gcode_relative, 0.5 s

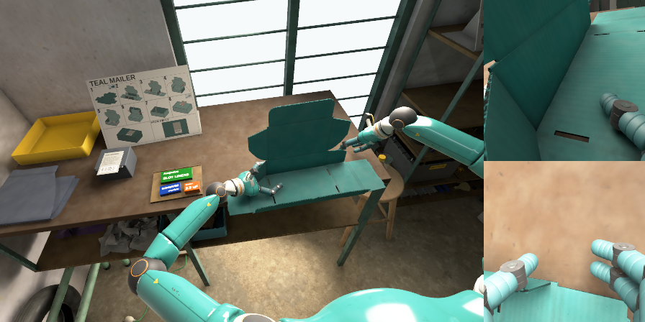R 690 -213 866, 42 32 -85, 18 -95 -27, 50, tips 0 -34 145, 12 33 146, -12 32 147. L 620 96 844, 41 -87 -29, -91 -34 -25, 67, tips 0 43 145, 12 -41 146, -12 -42 147. Base. Camera 31 228 1562, 69 -3 -72, -11 -99 -7

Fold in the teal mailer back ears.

T1 G91 G1 X0.9 Y2.0 Z-0.6 A0.0 B0.0 C0.0 S50.1
T2 G91 G1 X0.0 Y0.0 Z0.0 A0.0 B0.0 C0.0 S72.2
T2 M100 (index) 0.0 -1.2 -0.1
